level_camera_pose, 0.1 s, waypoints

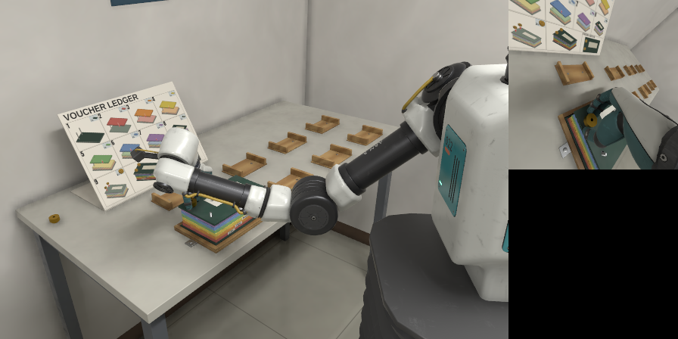R -173 557 927, 0 100 0, 10 0 100, 27, tips 16 25 124, 24 67 125, 6 67 125, -10 43 56, -22 42 51. Base. Camera 651, -1 45 89, 100 2 0
R457639482500600500510500600027t500500500i500500500m500500500r500500500l500500500 B500500500

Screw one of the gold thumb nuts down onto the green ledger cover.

R457639482500600500445500583029i500502500m500502500r501497504l500498504 B501499500
